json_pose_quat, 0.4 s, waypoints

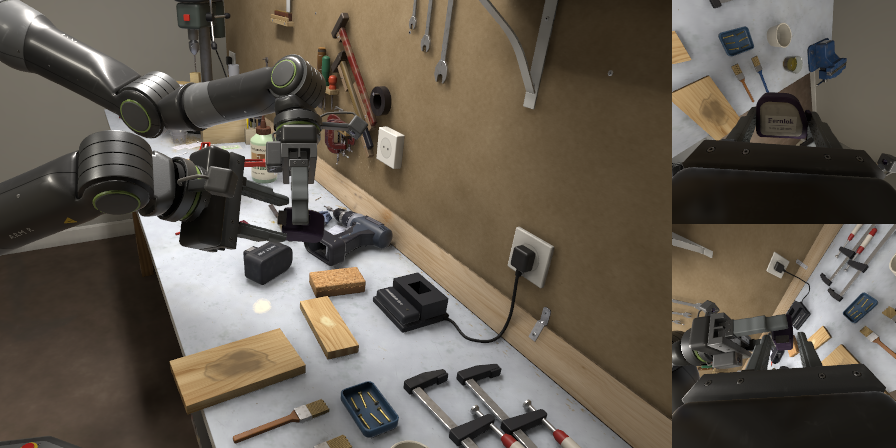R 753 51 325, 48 74 -47, 19 -61 -77, 38. L 769 92 303, 27 -59 -76, 29 -71 65, 72. Camera 997 -476 608, -27 85 -45, 95 32 4
{"right": {"position": [0.753, 0.051, 0.325], "rotation": [0.439, -0.858, 0.026, -0.268], "gripper": 0.038}, "left": {"position": [0.769, 0.092, 0.303], "rotation": [0.335, 0.920, 0.188, 0.078], "gripper": 0.072}}

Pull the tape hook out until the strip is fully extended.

{"right": {"position": [0.752, 0.051, 0.325], "rotation": [0.439, -0.857, 0.026, -0.268], "gripper": 0.000}, "left": {"position": [0.769, 0.093, 0.304], "gripper": 0.067}}
